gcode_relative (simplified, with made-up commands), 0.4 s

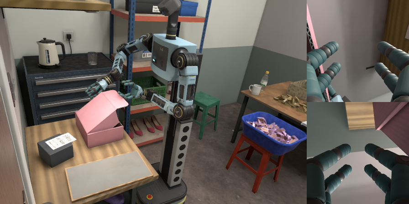R 518 -169 169, 86 18 -48, -14 98 10, 19, tips 18 -17 131, 19 18 131, -19 18 131, -19 -18 131. L 355 19 271, 93 9 36, -36 -3 93, 54, tips 19 35 131, 19 -35 131, -19 -35 131, -19 35 131. Base. Camera 768 1182 823, -43 -78 -45, -90 43 9

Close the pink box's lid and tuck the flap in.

T1 G91 G1 X86.2 Y49.8 Z-3.8 A-0.4 B17.2 C17.0 S19.0
T2 G91 G1 X0.4 Y0.2 Z-0.1 A0.0 B0.0 C0.0 S54.2
T2 M100 (index) 0.0 0.4 1.0
T2 M100 (middle) 0.0 0.6 1.3
